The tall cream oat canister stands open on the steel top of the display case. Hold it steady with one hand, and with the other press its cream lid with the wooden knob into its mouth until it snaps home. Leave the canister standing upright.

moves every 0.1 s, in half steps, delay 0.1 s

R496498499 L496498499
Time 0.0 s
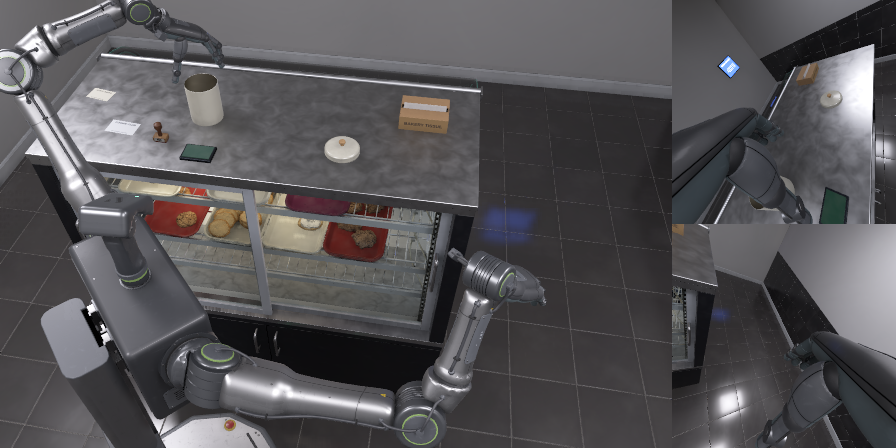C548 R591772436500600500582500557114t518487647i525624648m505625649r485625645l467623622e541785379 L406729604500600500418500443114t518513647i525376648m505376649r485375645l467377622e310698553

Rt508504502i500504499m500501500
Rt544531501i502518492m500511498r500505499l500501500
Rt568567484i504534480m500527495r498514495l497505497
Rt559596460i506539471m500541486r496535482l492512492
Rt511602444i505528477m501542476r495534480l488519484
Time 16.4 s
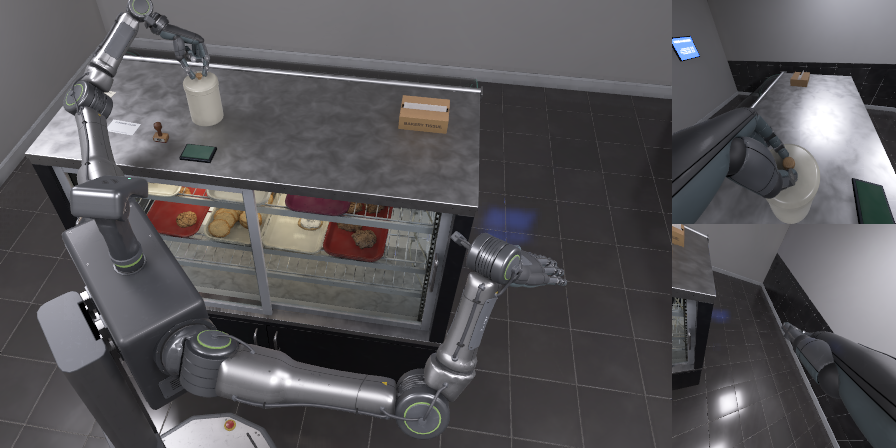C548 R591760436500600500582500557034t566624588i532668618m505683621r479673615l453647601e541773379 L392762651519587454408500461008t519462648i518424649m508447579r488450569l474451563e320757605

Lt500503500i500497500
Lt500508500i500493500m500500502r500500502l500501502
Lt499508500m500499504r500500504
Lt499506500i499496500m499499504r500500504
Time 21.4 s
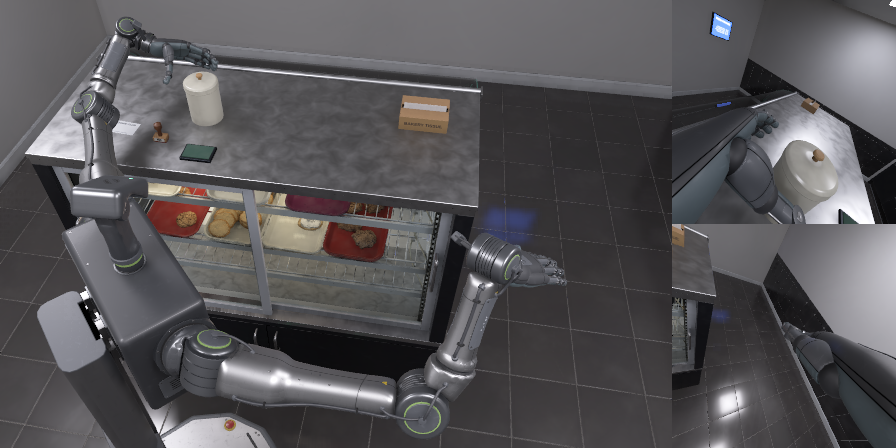C548 R591760436500600500582500557034t566624588i532668618m505683621r479673615l453647601e541773379 L385772661550550429418500442114t518530637i525359638m505360640r485361636l467367615e320768605

L528554453t500497501i500504502m500503502
L527544455t500499501i500501500m499500500
L522534463t500503498i500504502m500502501
L514520473t500504498i500500501m500501501
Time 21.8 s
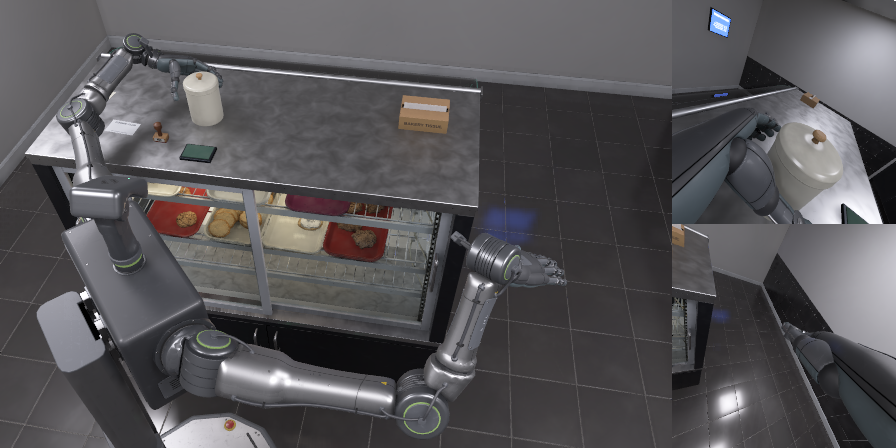C548 R591760436500600500582500557034t566624588i532669618m505683621r479673615l453647601e541773379 L390782654550550429418500443114t518523641i525366642m505365643r485366639l467368616e310771601

L510512480t500498501i500500501
Lt500493503i500501500m500501500
Lt500499500i500501500m500500501
L498498495499500502500t499500500m500501500
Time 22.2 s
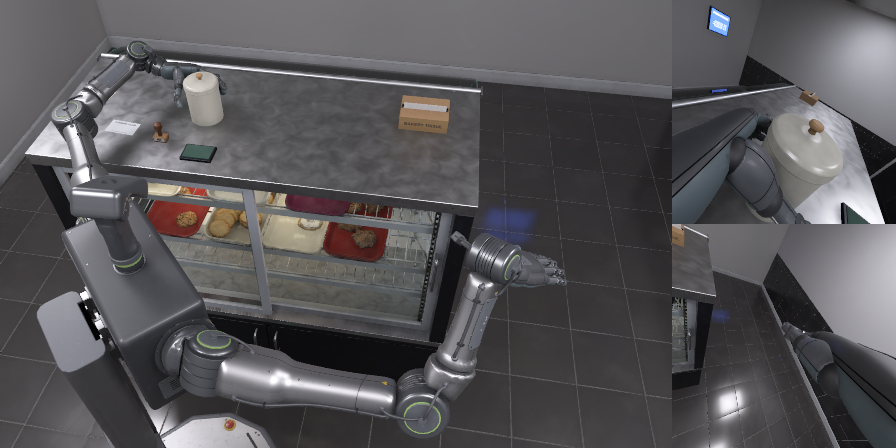C548 R591760436500600500582500557034t566624588i532668618m505683621r479673615l453647601e541773379 L392785651550550429418500442114t518522642i525367643m505366644r485366639l467368616e307771599

Lt500500501i500500501m500501501r500501501l500502502
Lt500495504i500504503m500505503r500505503l500506504
Lt500491505i500507505m500508505r500508505l500509506
Lt500489505i500510505m500510504r500510504l500509506
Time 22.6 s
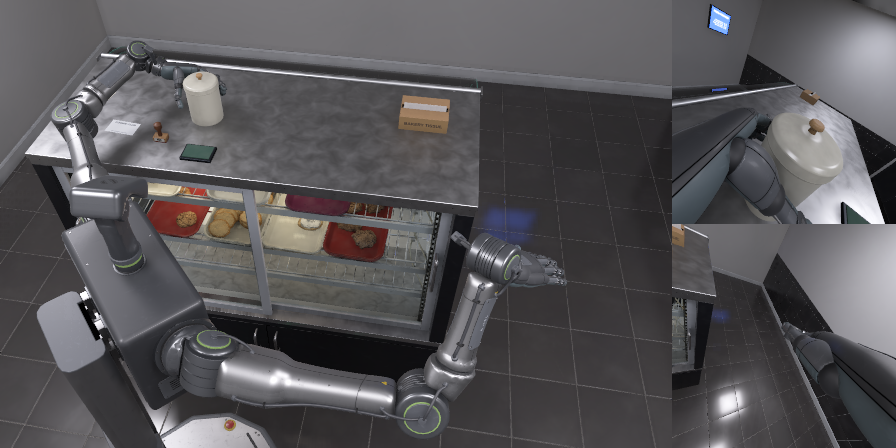C548 R591760436500600500582500557034t566624588i532668618m505683621r479673615l453647601e541773379 L392785651550550429418499442114t518521643i525368644m505368645r485367640l467371618e307771599

L498496493t500489503i500511503m500511502r500511502l500508505
Lt500489502i500511502m500511501r500511501l500507504
Lt500491500i500502500m500505500r500506500l500506503
Lt500496500i500497500m500505500r500505500l500503501
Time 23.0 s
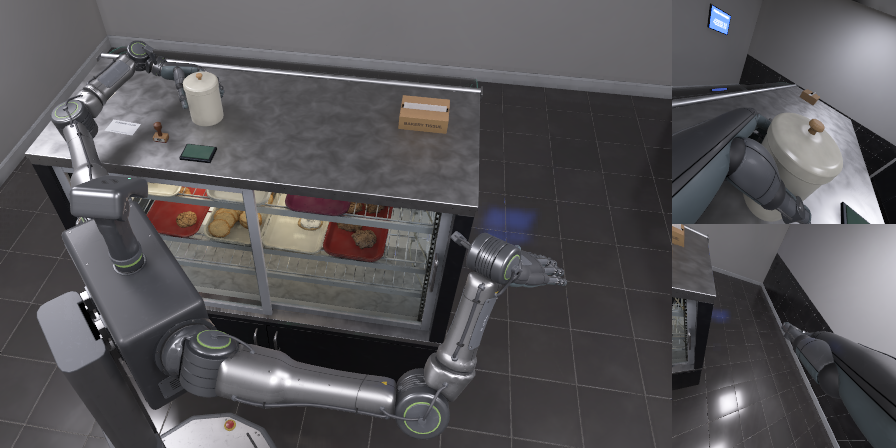C548 R591760436500600500582500557034t566624588i532668618m505683621r479673615l453647601e541773379 L392785651550550429418499442107t518507648i525382649m505382649r485381644l467382625e307771599

Li500501500m500500499r500504500l500503501
Lt500491502i500508501m500502500
Lt501482502i500512501m500505500
Lt501477502i500510502m500507501
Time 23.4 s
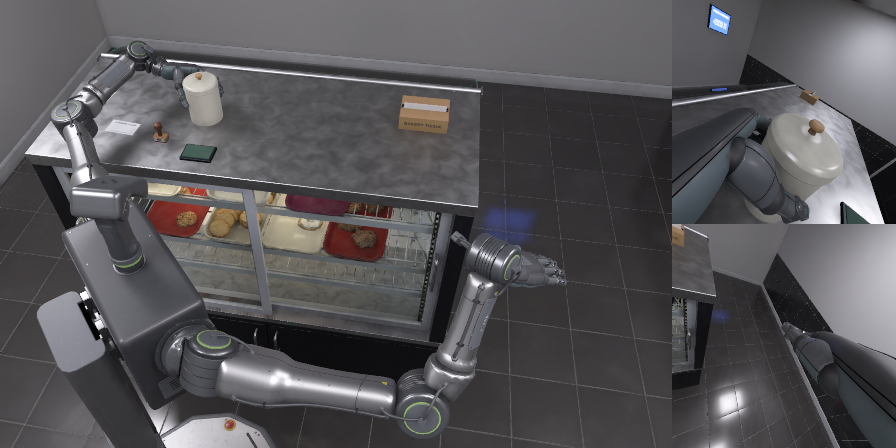C548 R591760436500600500582500557034t566624588i532669618m505683621r479673615l453647601e541773379 L392785651550550429418499442102t518503648i525383649m505383649r485387644l467386627e307770599

Lr500504501
Lt500478501i500510501m500508500l500501501
Li500511501m500509500
Lr500503500
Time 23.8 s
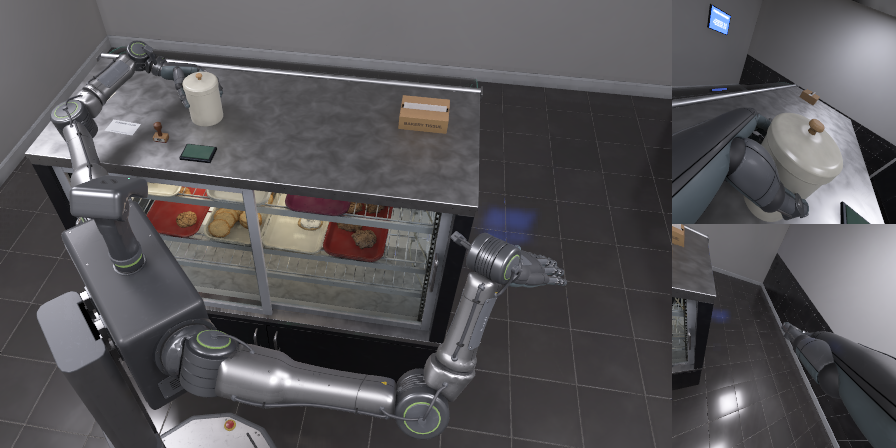C548 R591760436500600500582500557034t566624588i532668618m505683621r479673615l453647601e541773379 L392785651550550429418499442099t518501649i525385649m505384649r485387645l467387627e307771599

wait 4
L497496497
hold
L497496497
hold
hold
R487500519502490501500 L506486485
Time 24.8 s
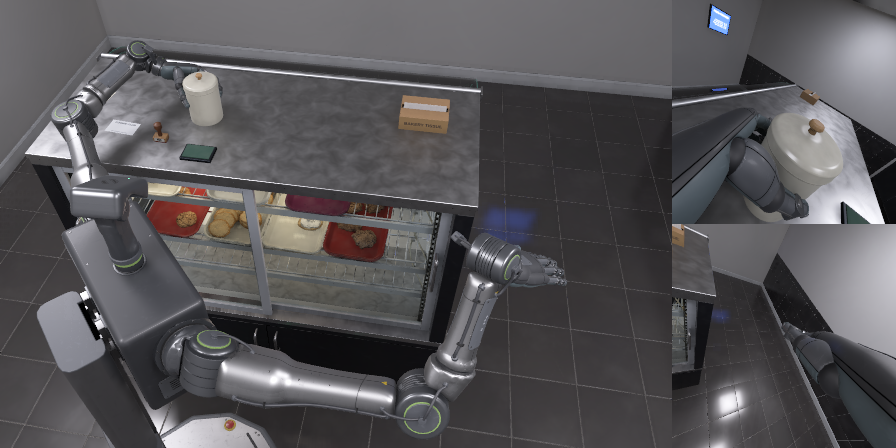C548 R591760436500600500582500557034t566624588i532668618m505683621r479673615l453647601e541773379 L392785651550550429418499442099t518501649i525385649m505384649r485388645l467388628e307771599

R473502543504480500500 L516474474500502500500
R455504575508468501500 L534470453501506498500
R444506594510460502500 L552470436503506499500
R430508613511452504500 L567474418
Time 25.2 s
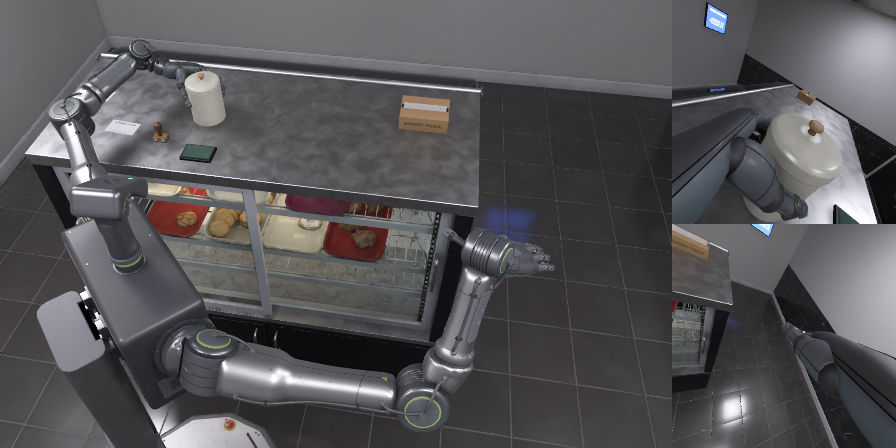C548 R586761446499600502574499568034t566624588i532668618m505683621r479673615l453647601e541774383 L396782646548550428417499444099t517501649i525385649m504384649r485387645l467388628e306768599

R419508626511448504500 L575480408500500500500
R411508631511446504500 L577486401500496500500
R406508634512446502500 L578490399500494500500
R404508633513446505500 L578492399500492500500
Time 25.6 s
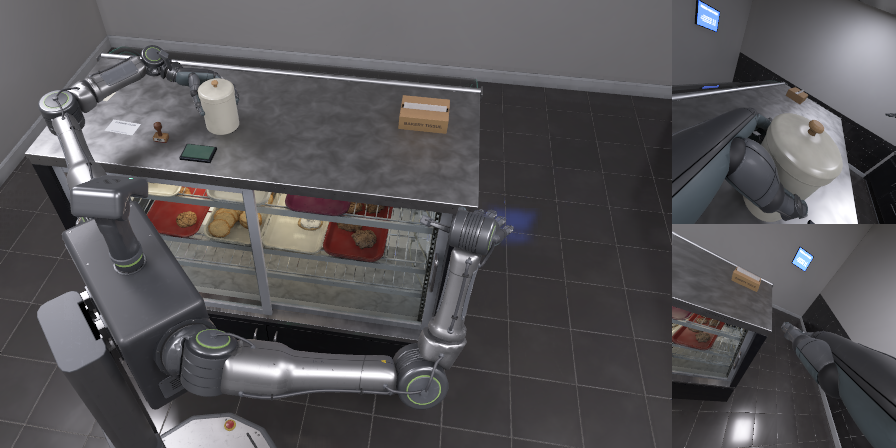C548 R572762469496600508549495587034t566624588i532668618m505683621r479673615l453647601e542779397 L410780631548550428417499444099t517501649i525385649m504384649r485387645l467388628e302760596

R403506630513446505500 L578494399501490498500
R401506628513446505500 L578496399501490498500
R402508626513448505500 L575496400500490500500t503479501
R407506613513452505500 L568496408500490500500
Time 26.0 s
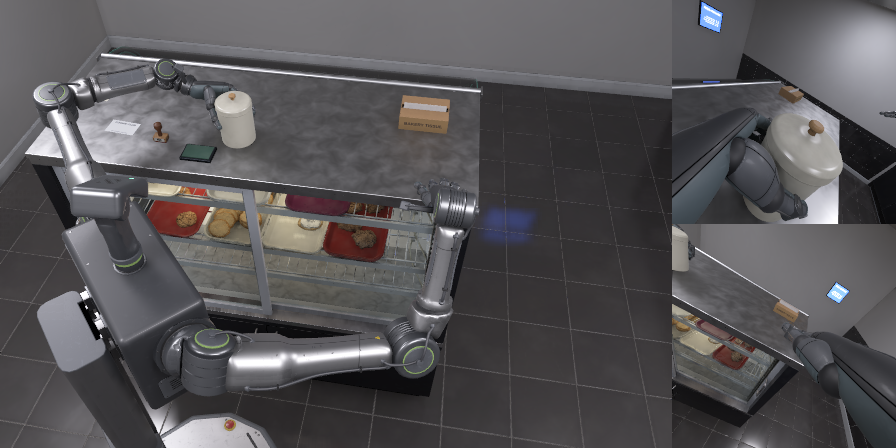C548 R555764493490599512518490598034t566624588i532668618m505683621r479673615l453647601e540783417 L425780615551551431420499440099t517501649i525385649m504384649r485387645l467388628e301752594

R414506600511458504500 L560498418501492498500
R419504592510462502500 L554500424501490498500
R414506594512460502500 L550502429501488498500
R408506598512458502500 L548502435501486498500
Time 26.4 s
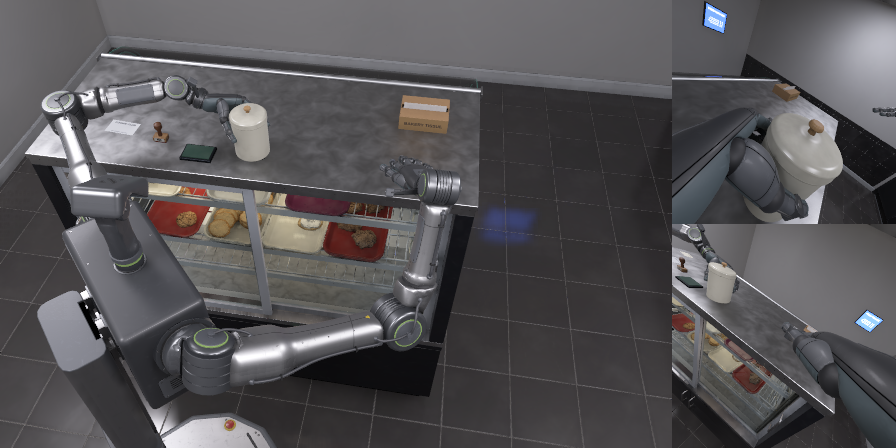C548 R539765512485598515492484598034t566624588i532668618m505683621r479673615l453647601e534786435 L436781601554551433423499436099t518501649i525385649m504384649r485387645l467388628e303761597

R400508604514456503500 L540506444501488498500
R392508612514454503500 L531510456499488497500
R385510613514452503500 L520512469499490497500
R382510612514452503500 L511510481501492498500
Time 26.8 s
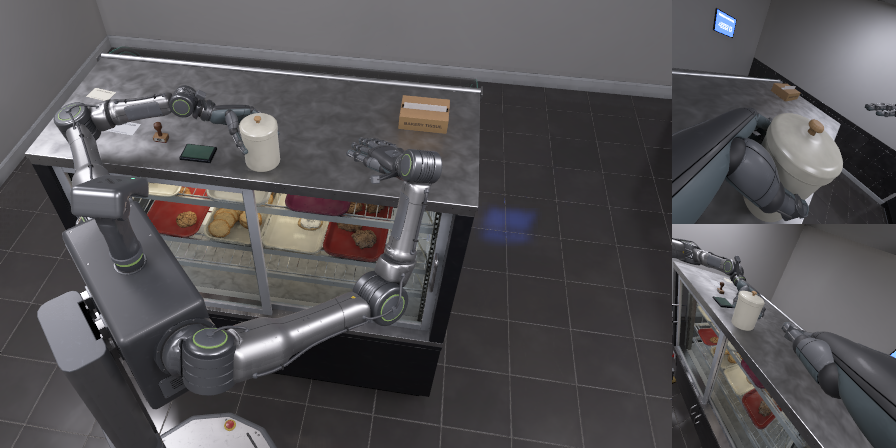C548 R519767534478596516462476589034t566624588i532668618m505683621r479673615l453647601e522788458 L444784592560550438428499430099t518501649i525385649m504384649r485387645l467388628e309776600

R379508609516454504500 L502506490
R377510606516454502500 L498500493
R374512603516456502500
R373514600516456502500 Lt500480501i500509501m500508500
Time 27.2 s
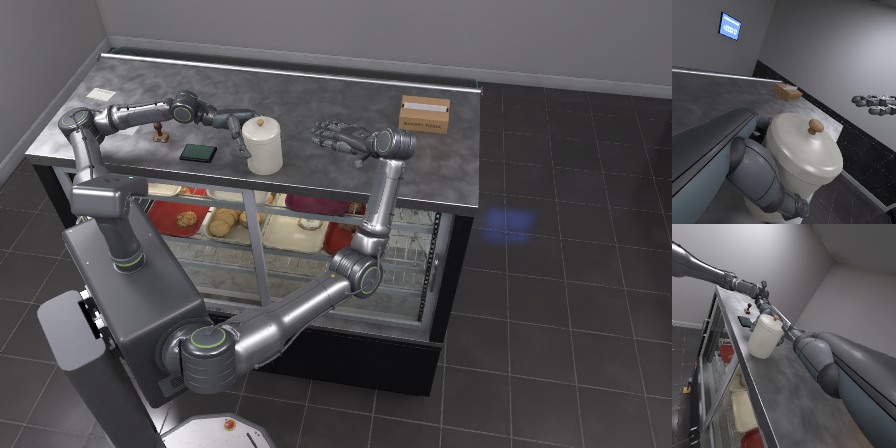C548 R499769552472595517441469575034t566624588i532669618m505683621r479673615l453647601e511787471 L445785591561550439430500429099t518501649i525385649m504384649r485388645l467388628e309778600

R379512591516460502500
R387512582516464502500
R401510566515470501500
R414508553513476500500 Lt500481501i500508501m501507500
